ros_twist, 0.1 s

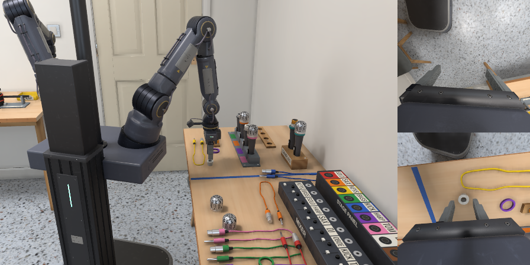R 247 -388 53, 0 0 -100, 94 33 0, 44. L 337 427 287, 0 0 -100, 0 100 0, 110. Base. Camera -1109 -692 734, 89 23 -38, 25 -97 0

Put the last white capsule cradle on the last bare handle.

right_twist: {linear: {x: 0.000, y: -0.003, z: -0.071}, angular: {x: 0.00, y: 0.00, z: 0.00}}
right_gripper: {position: 0.044}
left_twist: {linear: {x: 0.000, y: 0.000, z: 0.000}, angular: {x: 0.00, y: 0.00, z: 0.00}}
left_gripper: {position: 0.110}
cmd_vel: {linear: {x: 0.000, y: 0.000}, angular: {z: 0.00}}
